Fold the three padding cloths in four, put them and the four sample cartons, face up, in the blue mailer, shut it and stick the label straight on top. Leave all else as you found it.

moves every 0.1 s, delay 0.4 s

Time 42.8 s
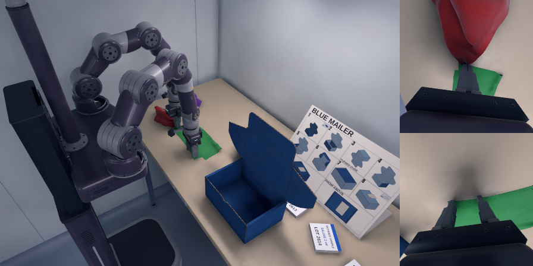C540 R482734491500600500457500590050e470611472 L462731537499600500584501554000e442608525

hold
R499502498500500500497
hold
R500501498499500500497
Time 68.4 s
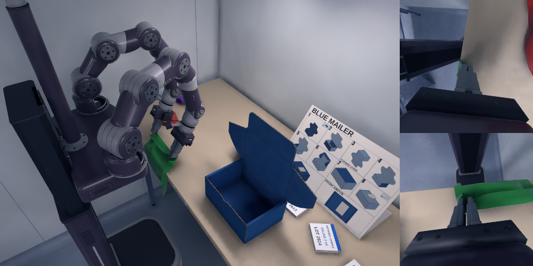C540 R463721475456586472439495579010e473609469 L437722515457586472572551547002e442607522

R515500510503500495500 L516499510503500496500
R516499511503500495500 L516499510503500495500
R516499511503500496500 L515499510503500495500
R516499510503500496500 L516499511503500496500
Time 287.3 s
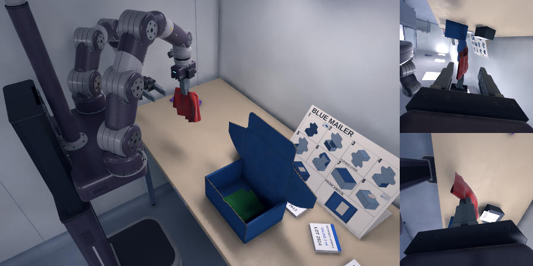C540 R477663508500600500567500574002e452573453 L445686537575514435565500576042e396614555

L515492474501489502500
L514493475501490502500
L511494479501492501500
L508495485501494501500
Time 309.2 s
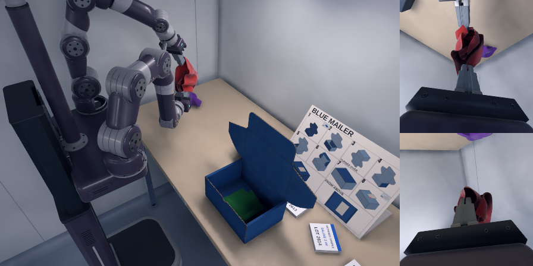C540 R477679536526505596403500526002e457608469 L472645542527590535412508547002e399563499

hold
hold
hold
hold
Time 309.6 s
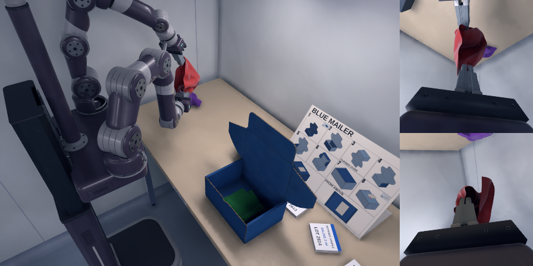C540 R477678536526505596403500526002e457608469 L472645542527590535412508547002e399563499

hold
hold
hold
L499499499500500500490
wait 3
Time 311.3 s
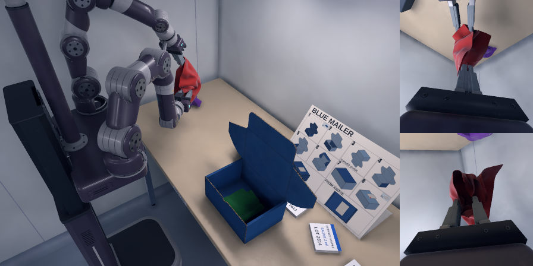C540 R477678536526505596403500526030e457608469 L472645542527590535412508547002e399563499

R499500493
R498501486
R497502478
R497502473500500500500
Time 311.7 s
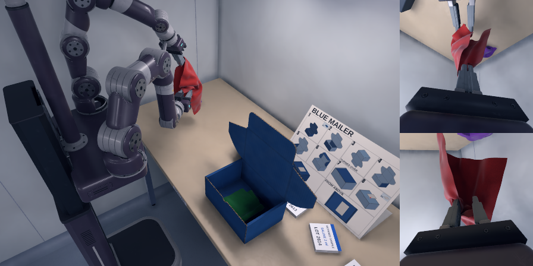C540 R477678536526505596403500526030e457608469 L472645542527590535412508547002e399563499

R497503472499499501500
R497506471497497501500
R497507471496495501500
R498508471495493501500
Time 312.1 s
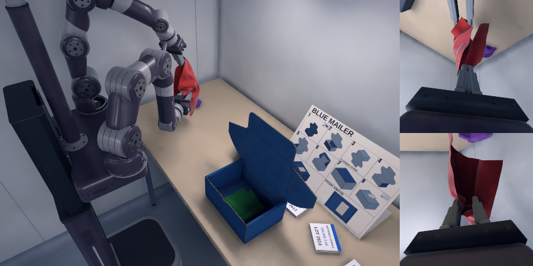C540 R476679530526505596403500526030e458608468 L472645542527590535412508547002e399563499

R498509472494492501500
R498509473494492501500
R499507478495493501500
R499505484496495500500
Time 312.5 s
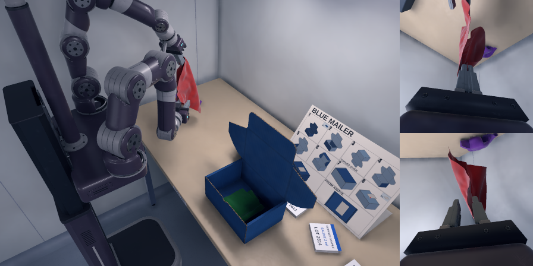C540 R474682518522510597402500522030e463608463 L472645542527590535412508547002e399563499

R499503492
R499501497499499500500 L499499499
hold
hold
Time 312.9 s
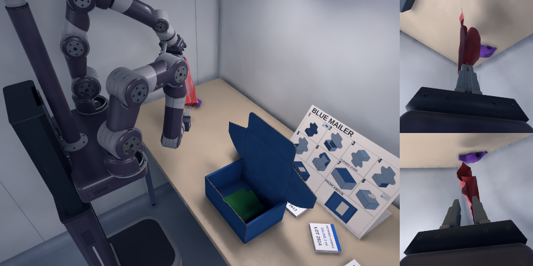C540 R474686506511519598401500511030e472607455 L472645542527590535412508547002e399563499

hold
hold
hold
hold
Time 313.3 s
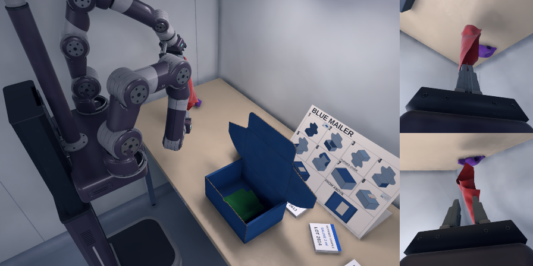C540 R474687504509521597400500509030e474607453 L472645542527590535412508547002e399563499

hold
hold
hold
hold
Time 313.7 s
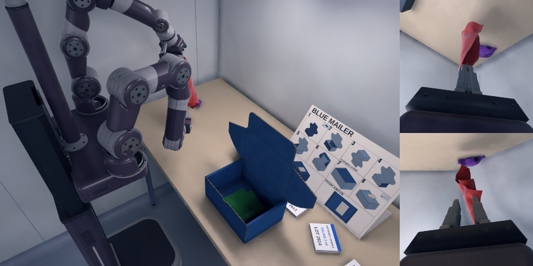C540 R474687504509521597400500509030e474607453 L472645542527590535412508547002e399563499

hold
hold
hold
hold
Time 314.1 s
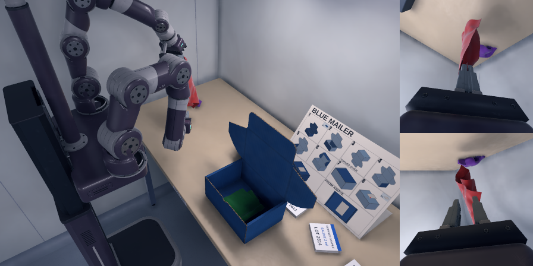C540 R474687504509521597400500509030e474607453 L472645542527590535412508547002e399563499

hold
hold
hold
hold
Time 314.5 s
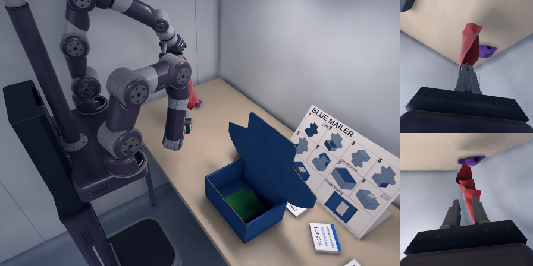C540 R474687504509521597400500509030e474607453 L472645542527590535412508547002e399563499

hold
hold
hold
hold
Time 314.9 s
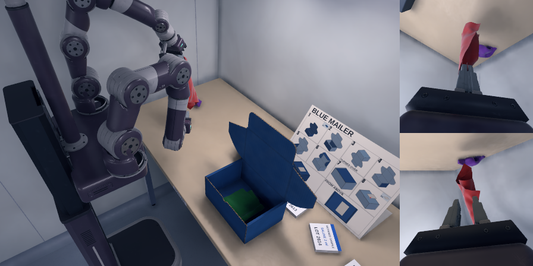C540 R474687504509521597400500509030e474607453 L472645542527590535412508547002e399563499

hold
hold
hold
hold
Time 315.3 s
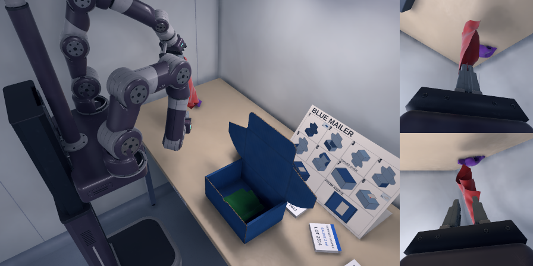C540 R474687504509521597400500509030e474607453 L472645542527590535412508547002e399563499

hold
hold
hold
L499499499500497499500
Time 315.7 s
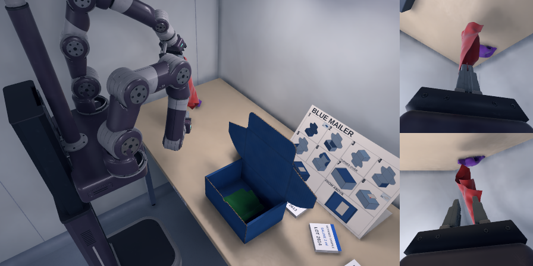C540 R474687504509521597400500509030e474607453 L472645542527590535412508547002e399563499

L498499499499494498500
L498499499499491498500
L497499500499488497500
L497499500499487496500
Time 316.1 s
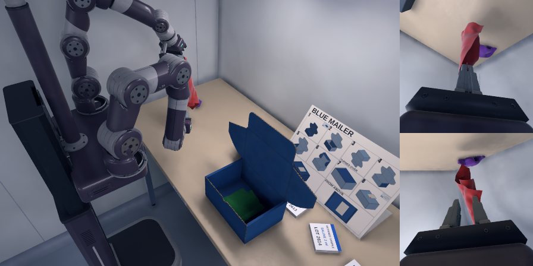C540 R474687504509521597400500509030e474607453 L472645542527590535412508546002e399563499

L497499499498487496500
L498499499498487497500
L498499499499487497500
L498499499499487496500
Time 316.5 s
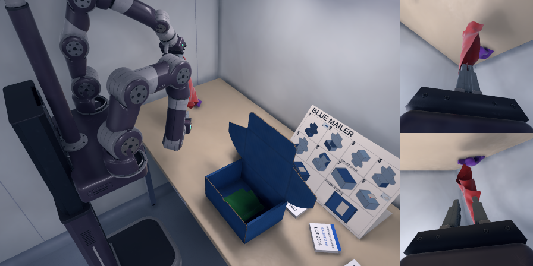C540 R474687504509521597400500509030e474607453 L472645542525589538406513532002e400563498

L497499499499487496500
L497499499499487496500
L497499499498487496500
L497499500498487496500
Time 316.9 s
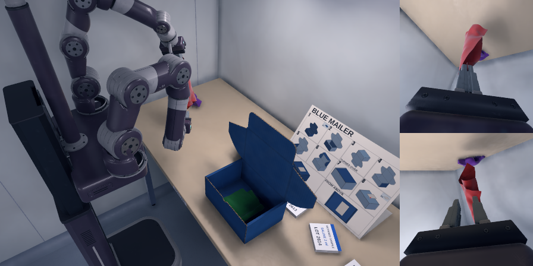C540 R474687504509521597400500509030e474607453 L471645542522589540403517515002e400564498

L498499500499487497500
L498499499499487497500
L497499499499487496500
L497499499499487496500
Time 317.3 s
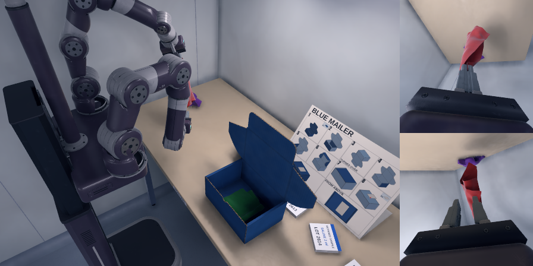C540 R474687504509521597400500509030e474607453 L470645542519589541403524492002e401564498

L497499499498487496500
L497499499498487496500
L498499499499488497500
L498499499499488497500
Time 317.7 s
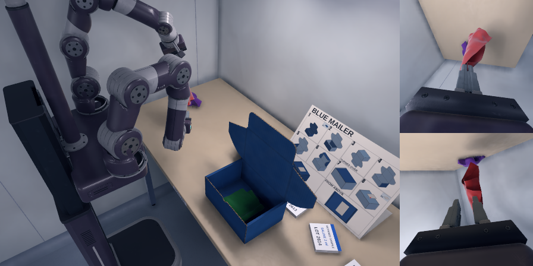C540 R474687504509521597400500509030e474607453 L470645542516589543407528475002e402564498

L498500499499487496500
L497500499499489497500
L497499499499493498500
hold
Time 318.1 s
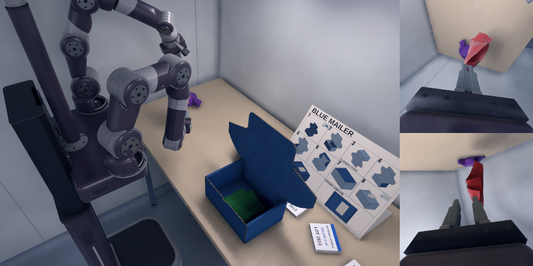C540 R474687504509521597400500509030e474607453 L469645542512589543416532457002e403564498

L499499499500499499500
hold
hold
hold
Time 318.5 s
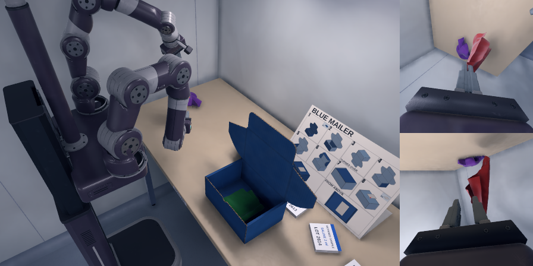C540 R474687504509521597400500509030e474607453 L468645542509590543426535443002e403565498

hold
hold
hold
hold
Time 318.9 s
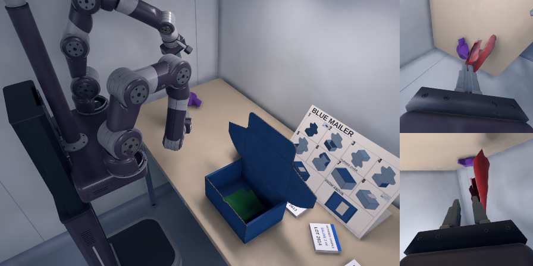C540 R474687504509521597400500509030e474607453 L468645542509590543426535443002e403565498

hold
hold
hold
hold
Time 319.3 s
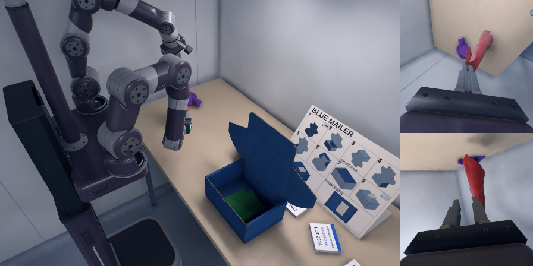C540 R474687504509521597400500509030e474607453 L468645542509590543426535443002e403565498

hold
hold
hold
hold
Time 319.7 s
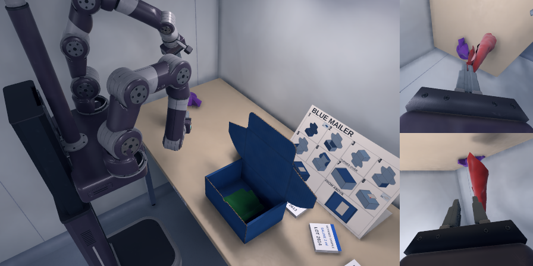C540 R474687504509521597400500509030e474607453 L468645542509590543426535443002e403565498

hold
hold
hold
hold
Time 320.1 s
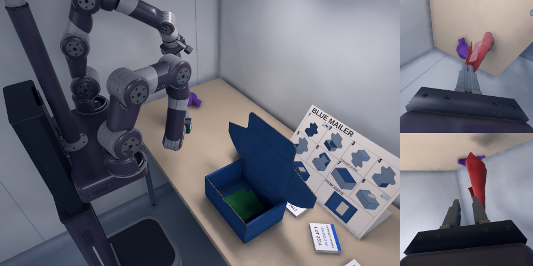C540 R474687504509521597400500509030e474607453 L468645542509590543426535443002e403565498

hold
hold
hold
hold
